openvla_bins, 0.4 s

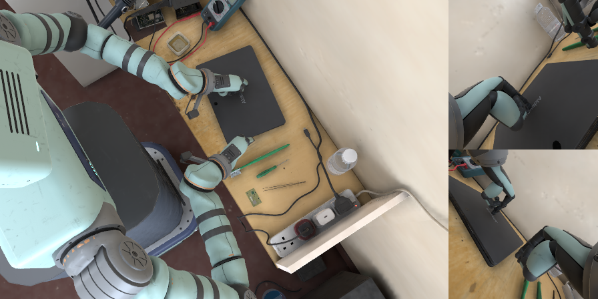R 51 -15 1232, 30 -9 95, 67 -68 -28, 0, tips 18 37 68, 15 40 104, 5 37 62. L 41 -155 1270, 33 12 93, -92 23 30, 0, tips 18 -37 67, 15 -39 104, 5 -37 62. Base. Camera 1242, 0 -19 -98

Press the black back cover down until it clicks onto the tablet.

127 128 128 128 127 129 0 128 128 128 128 128 128 128 128 128 128 131 140 128 128 128 0 128 128 128 128 127 128 128 128 128 128 128 128
